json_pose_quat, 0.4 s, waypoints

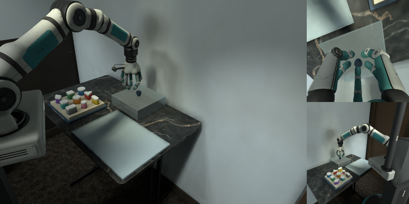R 612 396 894, -1 0 -100, 78 63 -1, 38, tips 0 -27 146, 25 -8 146, 15 22 147, -16 22 146, -26 -9 147. Base. Camera 255 -662 1455, 37 77 -51, 91 -41 4
{"arm": {"position": [0.612, 0.396, 0.894], "rotation": [0.002, -0.432, -0.902, 0.003], "gripper": 0.038, "thumb": [0.000, -0.027, 0.146], "index": [0.025, -0.008, 0.146], "middle": [0.015, 0.022, 0.147], "ring": [-0.016, 0.022, 0.146], "little": [-0.026, -0.009, 0.147]}, "base": [0.000, 0.000, 0.000]}

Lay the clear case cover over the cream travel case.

{"arm": {"position": [0.653, 0.394, 0.874], "rotation": [-0.001, -0.432, -0.902, 0.002], "index": [0.026, -0.008, 0.146], "middle": [0.016, 0.022, 0.146]}}
